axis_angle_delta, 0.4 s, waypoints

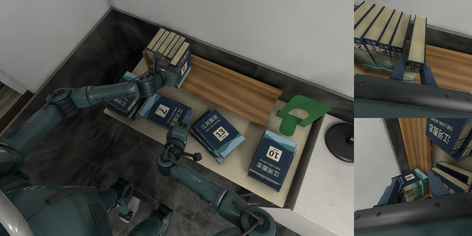R 519 -99 953, 92 13 -36, -36 -5 -93, 62. L 694 60 975, 85 0 -52, 0 -100 0, 29. Base. Camera 265 -249 1695, 30 24 -92, 49 -87 -7

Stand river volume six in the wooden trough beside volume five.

right position: 0.0 0.0 0.0; rotation: 0.89 0.35 -0.31 0.1
left position: -0.1 0.5 -0.5; rotation: 0.92 -0.37 0.08 0.6; gripper: 0.0
